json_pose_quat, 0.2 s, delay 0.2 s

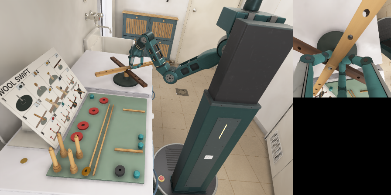R 309 464 99, 0 12 -99, -83 -56 -6, 19, tips 0 -37 152, 7 4 143, -7 4 144. Base. Camera -745 466 621, 81 -9 -58, -3 -99 12
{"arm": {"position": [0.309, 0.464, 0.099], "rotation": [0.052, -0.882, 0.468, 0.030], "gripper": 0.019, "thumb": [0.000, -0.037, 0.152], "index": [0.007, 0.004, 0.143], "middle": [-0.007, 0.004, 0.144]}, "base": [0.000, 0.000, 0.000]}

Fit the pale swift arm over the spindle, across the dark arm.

{"arm": {"position": [0.308, 0.464, 0.097], "rotation": [0.053, -0.879, 0.472, 0.034], "gripper": 0.004, "thumb": [0.000, 0.002, 0.134], "index": [-0.010, -0.006, 0.130], "middle": [0.010, -0.005, 0.130]}}
